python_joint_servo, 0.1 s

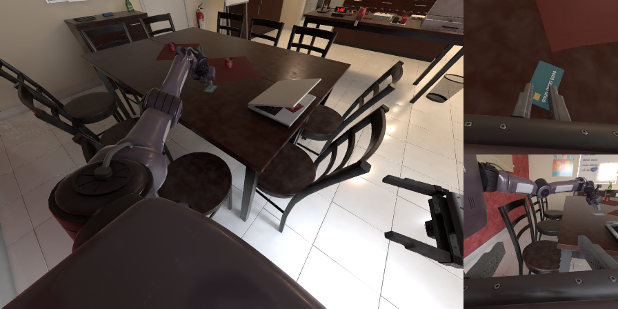R joints 37 67 -31 111 -52 61 -137, 404 -121 160, -23 97 -7, 97 23 10, 110. L joints 71 47 -15 24 -39 -48 -134, 682 698 49, 52 37 -77, 58 -81 1, 22. Torso joints 513. Camera 113 50 459, 49 41 -77, 64 -77 0
right.servo_j([0.640, 1.174, -0.550, 1.930, -0.904, 1.072, -2.383])
right.gripper.move(0.110)
left.servo_j([1.241, 0.812, -0.258, 0.415, -0.674, -0.836, -2.339])
left.gripper.move(0.022)
torso.move(0.513)

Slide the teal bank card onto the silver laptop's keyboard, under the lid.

left.servo_j([1.290, 0.772, -0.279, 0.276, -0.571, -0.772, -2.449])
left.gripper.move(0.019)
